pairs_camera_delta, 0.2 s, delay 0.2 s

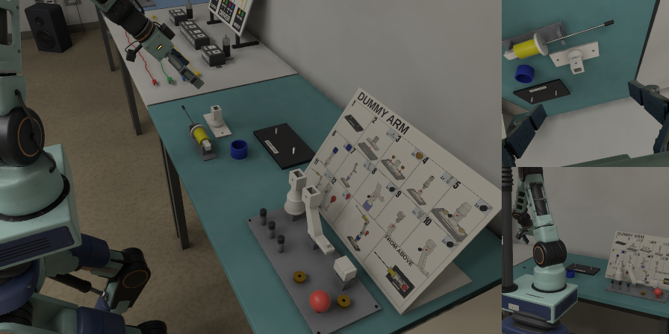R -170 -274 1157, 58 44 69, -39 -58 71, 138. Base. Camera 716, 0 -77 -64

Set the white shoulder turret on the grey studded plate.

position x=+0 y=+29 z=+24 | base forward=+0 left=+0 turn_left=+0.0
